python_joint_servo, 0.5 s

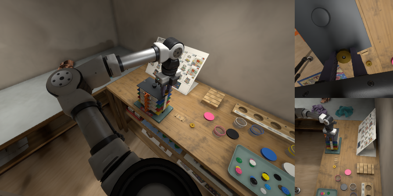R joints -57 103 79 113 74 95 -101, 679 -8 188, 0 0 -100, 69 -72 0, 26. Torso joints 603. Base. Head 10 47. Camera 249 13 594, 67 11 -73, 17 -99 0
arm.servo_j([-1.001, 1.799, 1.380, 1.969, 1.288, 1.652, -1.768])
arm.gripper.move(0.026)
torso.move(0.603)
base.move(0.000, 0.000, 0.000)
head.move(0.169, 0.822)

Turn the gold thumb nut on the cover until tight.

arm.servo_j([-0.988, 1.743, 1.343, 1.967, 1.322, 1.709, -0.626])
arm.gripper.move(0.016)
torso.move(0.602)
head.move(0.172, 0.821)
